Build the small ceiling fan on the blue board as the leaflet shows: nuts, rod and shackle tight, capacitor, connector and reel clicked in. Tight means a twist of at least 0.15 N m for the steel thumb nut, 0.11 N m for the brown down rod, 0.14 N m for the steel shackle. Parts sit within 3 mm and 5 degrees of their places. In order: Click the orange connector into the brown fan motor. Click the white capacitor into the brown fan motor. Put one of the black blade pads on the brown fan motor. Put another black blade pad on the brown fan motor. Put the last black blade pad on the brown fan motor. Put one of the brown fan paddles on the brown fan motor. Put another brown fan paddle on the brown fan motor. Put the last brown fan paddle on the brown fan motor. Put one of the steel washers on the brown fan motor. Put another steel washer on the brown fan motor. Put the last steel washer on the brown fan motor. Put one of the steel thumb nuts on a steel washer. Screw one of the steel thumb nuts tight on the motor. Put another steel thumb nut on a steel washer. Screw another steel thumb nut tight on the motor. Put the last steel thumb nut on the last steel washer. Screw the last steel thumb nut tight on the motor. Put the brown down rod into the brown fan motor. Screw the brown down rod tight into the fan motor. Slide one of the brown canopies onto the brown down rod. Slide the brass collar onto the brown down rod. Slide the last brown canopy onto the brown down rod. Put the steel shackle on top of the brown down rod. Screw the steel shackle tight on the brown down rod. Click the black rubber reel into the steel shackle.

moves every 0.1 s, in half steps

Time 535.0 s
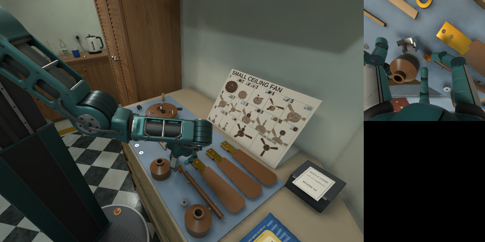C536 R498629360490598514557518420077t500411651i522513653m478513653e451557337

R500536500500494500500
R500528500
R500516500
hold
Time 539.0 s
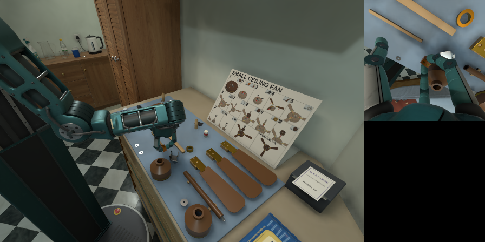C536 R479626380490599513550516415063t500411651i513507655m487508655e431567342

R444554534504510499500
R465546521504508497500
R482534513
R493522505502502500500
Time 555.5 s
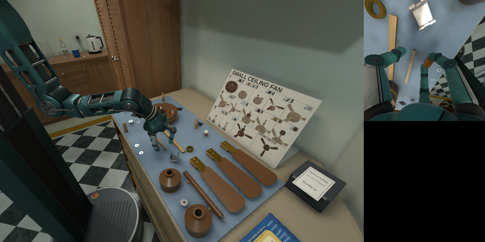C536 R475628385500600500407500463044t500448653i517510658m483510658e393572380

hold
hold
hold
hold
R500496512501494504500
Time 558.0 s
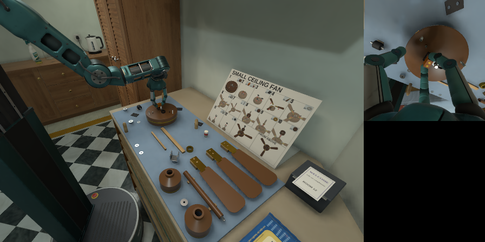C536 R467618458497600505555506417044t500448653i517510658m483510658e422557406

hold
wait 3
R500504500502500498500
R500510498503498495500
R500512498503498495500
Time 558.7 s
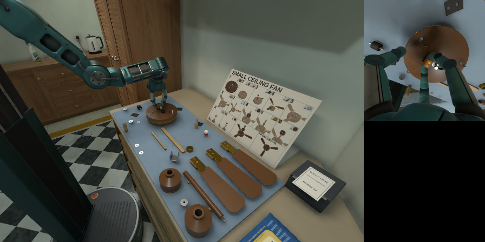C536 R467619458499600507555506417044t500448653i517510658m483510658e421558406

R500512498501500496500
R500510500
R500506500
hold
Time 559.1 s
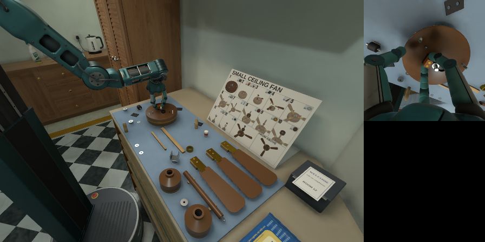C536 R467621458500600507555506417044t500448653i517510658m483510658e420558405

hold
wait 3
R500504500
R500508500
R500510500
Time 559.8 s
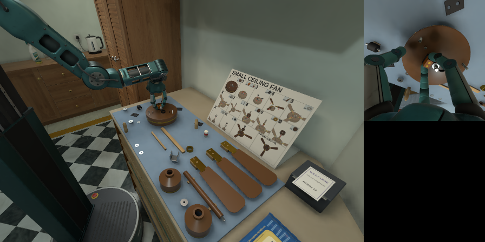C536 R467621458501600507555506417044t500448653i517510658m483510658e420558405

R500512500
hold
hold
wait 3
R500504500
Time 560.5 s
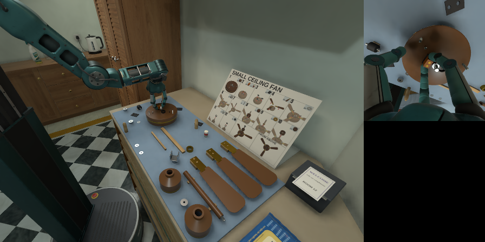C536 R467621458501600507555506417044t500448653i517510658m484509657e420558405

R500498500
R502496500
R502498500502500500500i490494496
hold
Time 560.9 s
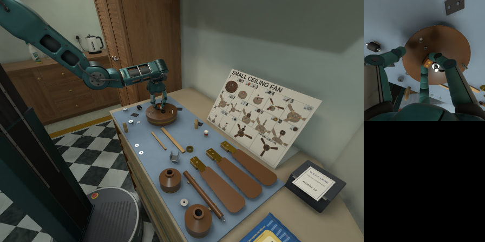C536 R467621458500600507555506417045t500448653i517510658m483510658e420559405

hold
R500498500i506503499m493504499
Ri507504499
hold
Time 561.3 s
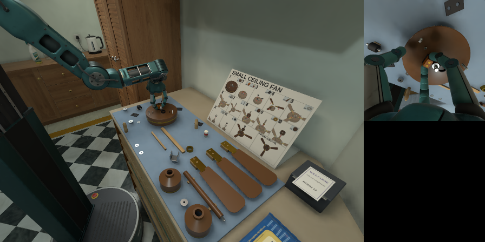C536 R467621458500600508555506417047t500448653i519511657m481511657e420559405

Ri503502499m496503499
Ri501501498m498501498
Ri501501498
Ri501501498m500500498
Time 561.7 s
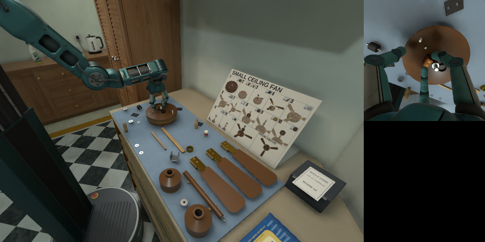C536 R467621458501600508555506417055t500447653i523514655m476514655e420559405

Ri500500498m500500498
Ri500500498
Rm500500499
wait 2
R500494500
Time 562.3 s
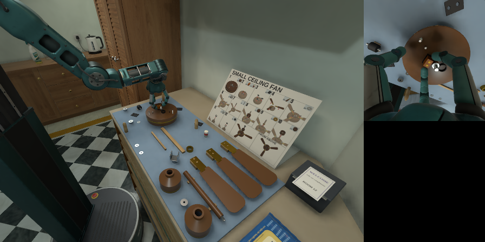C536 R467621458501600508555506417055t500447653i524514653m477514653e420559405

R500486500
R500478500
R500474500
R500476500
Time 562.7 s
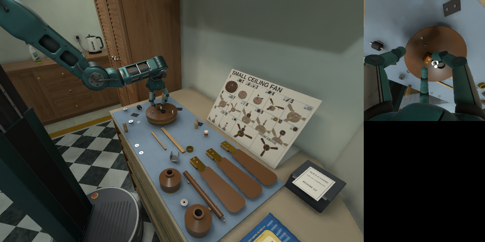C536 R467617458501600508555506417055t500447653i524514653m477514653e420559405

R500482500
hold
hold
hold
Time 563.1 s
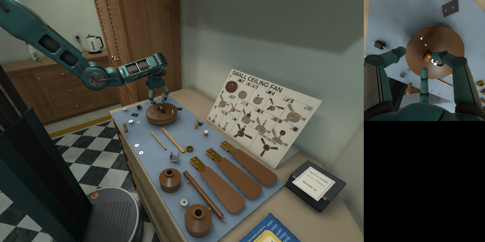C536 R467614458501600508555506417055t500447653i524514653m477514653e420559405

R500498500
Re500506500
Re500514500
Re502520502
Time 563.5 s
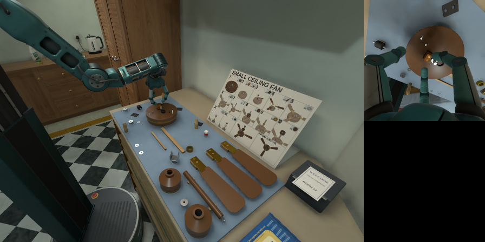C536 R467614458501600508555506417055t500447653i524514653m477514653e420560405

Re502526502
Re502530502
Re505534503
Re507536503
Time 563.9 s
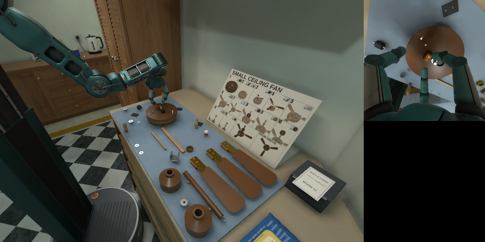C536 R467614458501600508555506417055t500447653i524514653m477514653e420566405

R500498500e507536505
Re509534505
Re509534505
Re509534505
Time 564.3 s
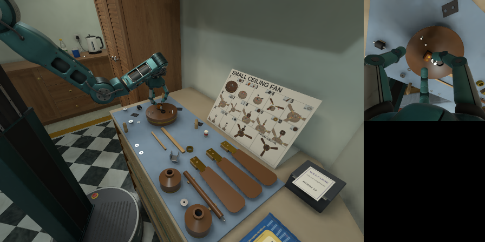C536 R467614458501600508555506417055t500447653i524514653m477514653e422574406

Re509532505
Re509528505
R500500500e507522505
R500502500e507516503
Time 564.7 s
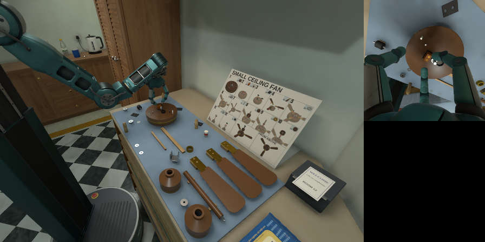C536 R467614458501600508555506417055t500447653i524514653m477514653e423580407

Re504512501
hold
hold
hold
hold
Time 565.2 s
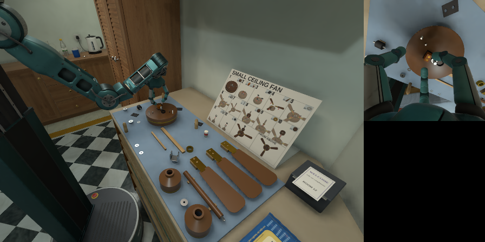C536 R467614458501600508555506417055t500447653i524514653m477514653e424582407

R509498493498506500500t500503500i497498500m503498500
R522494485496516501500t500508500
R541490474494532503500t500512500
R557492464491546505500t500512500
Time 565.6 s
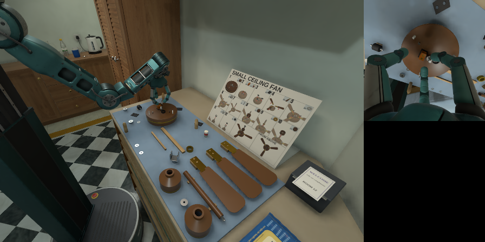C536 R470613456501600506548505413048t500453653i521512653m479512653e426581406

R572496453489558506500t500512500
R583502446489568506500t500512500
R589508445491572505500t500513500
R591514443492572503500t500503499i496498498m503498498
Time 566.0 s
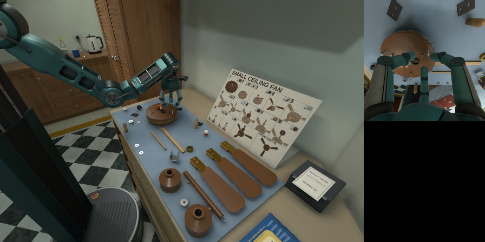C536 R486613445496600499505499400036t500468653i521512653m480512653e433576403

R591516441494570501500t500508497i487493494m513493494
R590514439496568499500t500502500i499500500m500500499
R590514437498568498500t500508498i495497498m505497498
R588516435497568496500t500511496i491495495m509495495
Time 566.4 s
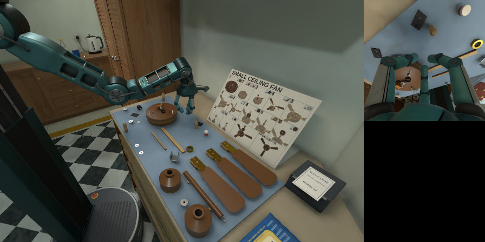C536 R507617431493600498450494414022t500476651i515509651m485509650e441571399

R585520433497566494500t500500501i505503502m495503502
R580524434499564492500i509505504m491505504
R566526440501556490500
R553528448499546490500
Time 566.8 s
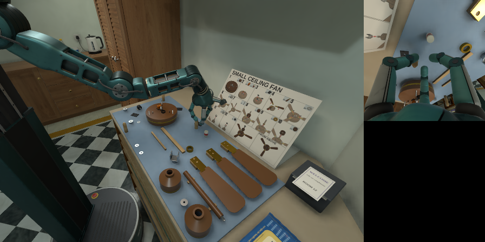C536 R524621417496600500416496445028t500477652i519511652m481511652e447565394

R537526460499532492500
R521518477499518492500
R508510489499508494500
hold
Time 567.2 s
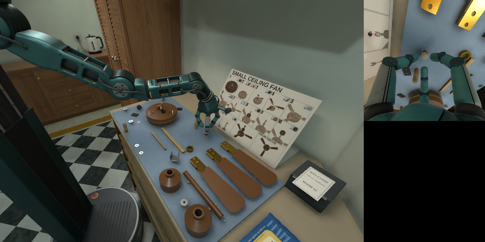C536 R529625411500600500408500460030t500476652i520512653m480512652e448563393

hold
hold
hold
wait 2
R500512500
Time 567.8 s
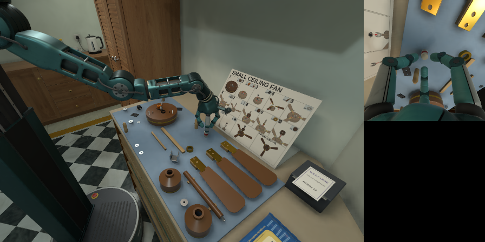C536 R529625411500600500408500460030t500476652i520512653m480512652e448563393

R498524500
R500532500
R500534500
R500526500
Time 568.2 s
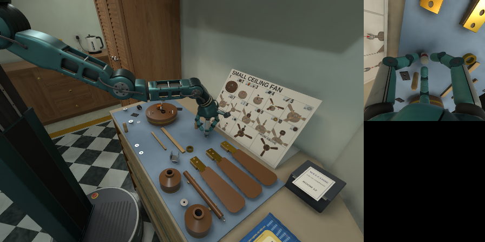C536 R529632411500600500408500460030t500477652i520512653m480512652e449562393

R500514500500502500500
hold
R500500500500500500500
hold
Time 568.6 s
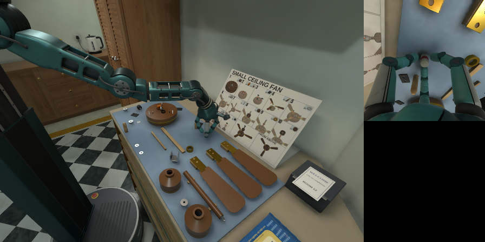C536 R529633411500600500408500460030t500477652i520512653m480512652e449561393

hold
Rt500503500i497498500m502499500
Rt500508500i492496500m507496500
Rt500503500i497498499m503498499
Rt500510496i487493494m513492494
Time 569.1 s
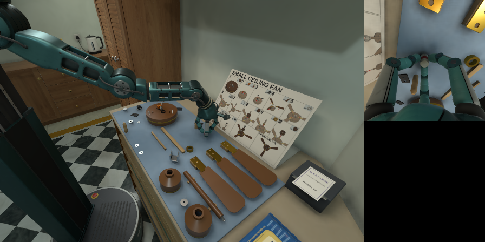C536 R529633411500600500408500460020t500482652i516509653m484509652e449561393

Rt500504500i496498500m503498500
Rt500500501i501501501m498501501
Rt500508496i490494494m510494494
Rt500517490i478488485m522488485
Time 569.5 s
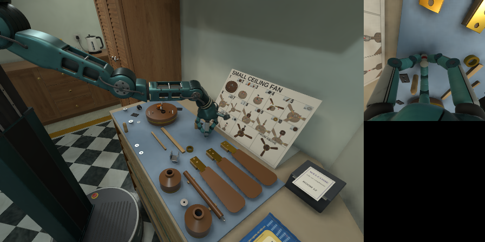C536 R529633411500600500408500460015t500484652i514508652m486508651e449561393

Rt500522486i473484479m527484480
Rt500520488i474485481
R500500500
hold
hold
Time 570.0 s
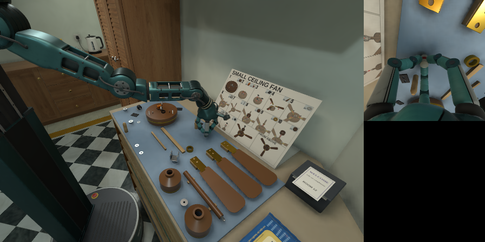C536 R529633411500600500408500460012t500486651i512507651m487508650e450561393

R500494500
R500488500
R500476500
R500466500
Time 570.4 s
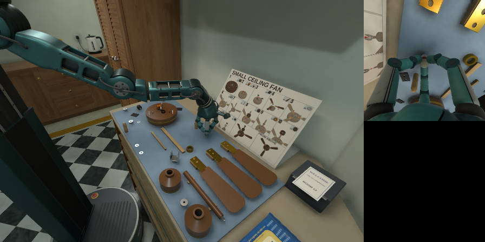C536 R529631411500600500408500460012t500486651i512507651m487508650e449562393

R500468500
R498476500
R500486500
hold
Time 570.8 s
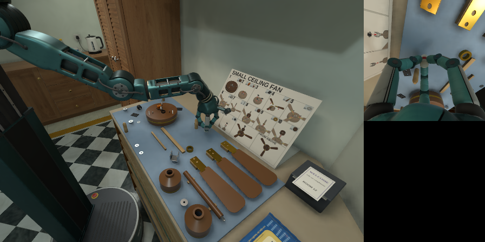C536 R529626411500600500408500460012t500486651i512507651m487508650e448564393

hold
hold
hold
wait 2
R493494505500498502500
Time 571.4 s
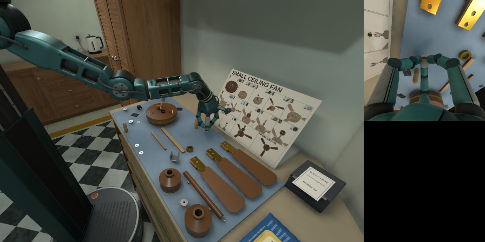C536 R529625411500600500408500460012t500486651i512507651m487508650e448563393

R481488511501496506500
R465480521501494508500
R450472531500490512500
R431470540498482514500
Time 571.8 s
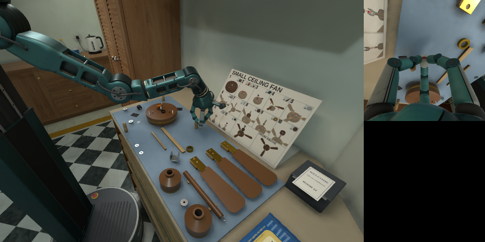C536 R521620416493600500411494455012t500486651i512507651m487508650e445567394

R416470546498476516500i474486481m526486481
R404478548498470514500i474487481
R400484549498466512500i474487481
R398490549497462508500i474487481
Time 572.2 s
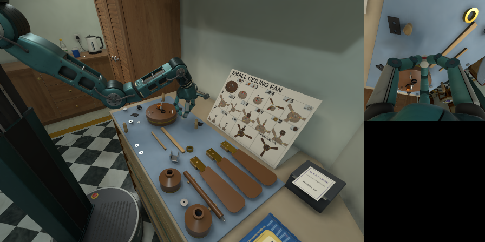C536 R500616426485599496424486436012t500486651i512507651m487508650e436575398

R398494549499460504500i474487481
R401496554502460498500i474487481
R411498559505460491500i474487481
R428500561508466487500i474487481m526486481
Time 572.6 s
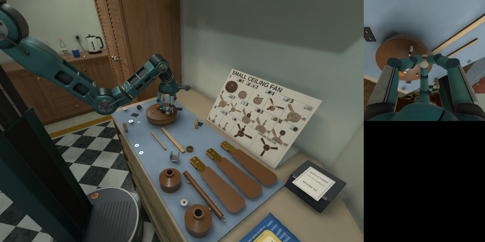C536 R481615438492599494446490417012t500486651i512507650m487508650e424584401

R447502556510474486500i474487481m526486481
R468506543511482490500i474487481m526486481
R486506528509490493500i474487481m526486481
R496504513506496497500i474487481m526486481
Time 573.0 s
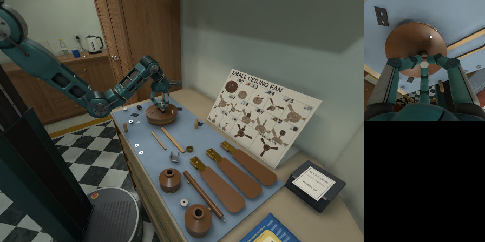C536 R475616446500600499455499411012t500486651i512507650m487508650e416588401

R499502504i474487481m526486481
Ri474487481m526486481
Ri474487481m526486481
Ri474487481m526486481
Ri474487481m526486481
Ri474487481m526486481
Ri474487481m526486481
Ri474487481m526486481
Ri473487481m526486481
Ri473487481m526486481
R500504500i473487481m526486481
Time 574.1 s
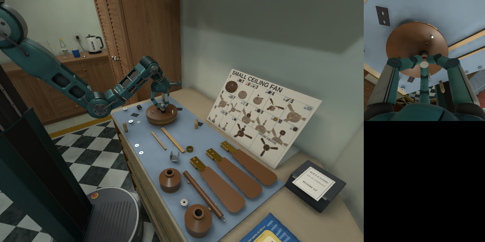C536 R475616447500600500455500411012t500486651i512507651m487508650e416588401

R500510500i473488481m526486481
R500512500i473488481m526486481
R502512500i473488481m526486482
R502510500i473488481m526486482
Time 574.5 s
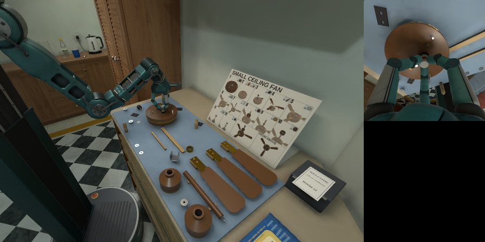C536 R475618447500600500455500411012t500486651i512507651m487508650e415588401

R500508498i473488481m526486481
Ri473488481m526486481
R500500500i473488481m526486481
Ri473488481m526487482
Ri473488481m526487482
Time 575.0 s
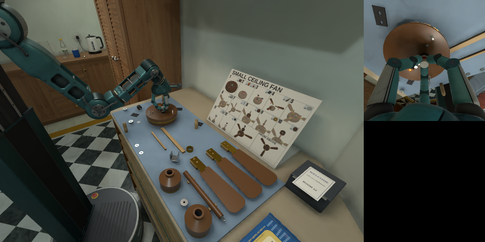C536 R475620447500600500455500411012t500486651i512507651m487508650e415589401

Ri473488481m526487482
Ri473488481m527487482
Ri473488481m527487481
Ri473488481m527487481
Ri473488481m527487482
R500502500i473488481m527487482
R500504500i473488481m527487481
R500506500i473488481m527487481
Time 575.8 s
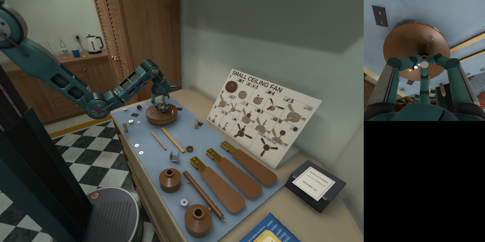C536 R475620447500600500455500411012t500486651i512507650m487508650e415589401

R500506500i473488481m527487482
R500506500i473488481m527487481
Ri473488481m527487481
Ri473488481m527487481
Ri473488481m527487481
Ri473489481m527487481
Ri473489481m527487481
Ri473489481m527487481
Ri473489481m527487481
Ri473489481m527487481
R500500500i473489481m527487481
R500496500i473489481m527487481
